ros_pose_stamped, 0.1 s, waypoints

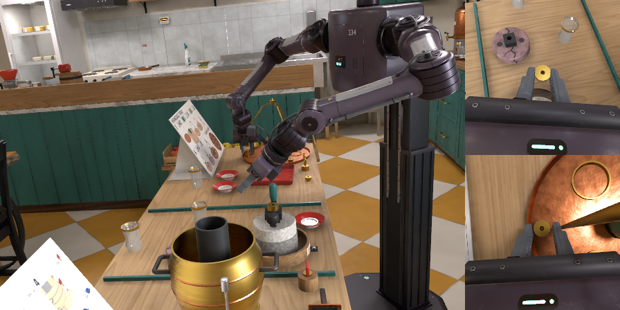R 264 -611 37, -23 -44 -87, -89 46 0, 30. L 592 153 192, 49 -51 -71, -72 -70 0, 22. Base. Camera 1009 1233 651, -33 -90 -30, -92 37 -10
right_pose: {position: {x: 0.2641, y: -0.6109, z: 0.0371}, orientation: {x: 0.500, y: -0.827, z: 0.133, w: 0.220}}
right_gripper: {position: 0.0303}
left_pose: {position: {x: 0.5918, y: 0.1533, z: 0.1920}, orientation: {x: 0.852, y: -0.358, z: 0.351, w: 0.149}}
left_gripper: {position: 0.0224}
base: {forward: 0.0000, left: 0.0000, turn_left: 0.000}

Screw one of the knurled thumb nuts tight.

right_pose: {position: {x: 0.2645, y: -0.6110, z: 0.0368}, orientation: {x: 0.494, y: -0.831, z: 0.131, w: 0.220}}
right_gripper: {position: 0.0164}
left_pose: {position: {x: 0.5922, y: 0.1525, z: 0.1921}, orientation: {x: 0.851, y: -0.362, z: 0.350, w: 0.147}}
left_gripper: {position: 0.0133}
base: {forward: 0.0001, left: -0.0006, turn_left: 0.000}
